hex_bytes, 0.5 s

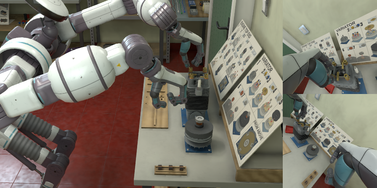R 86 610 985, 0 100 0, 96 0 29, 9, tips 24 37 133, 26 79 135, 9 54 93. L 208 632 1386, 5 100 1, -91 5 -41, 18, tips 22 -39 154, 34 -78 155, 9 -77 154. Base. Camera 896, -1 49 87, 100 1 0

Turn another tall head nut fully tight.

800800800800800800EC98008008008008008008008008007D181B7FB80F80568FD91800800800800800800800800800800800800
